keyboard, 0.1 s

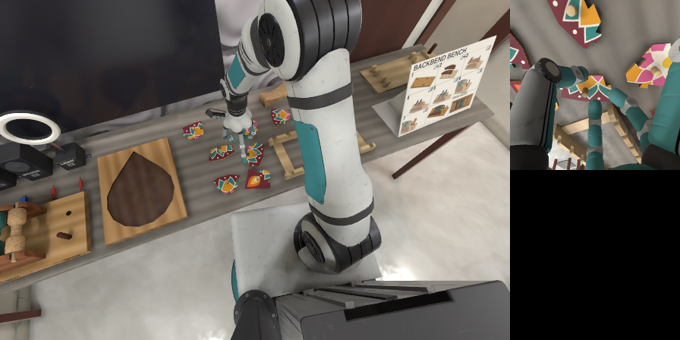R -59 742 505, -1 100 -1, 88 1 48, 35, tips 0 -26 146, 113 -36 129, 15 20 147, -15 21 146, -113 -37 129. Base. Camera 843, 0 90 44, 100 0 0

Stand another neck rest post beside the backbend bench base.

B 9 -26 0.0
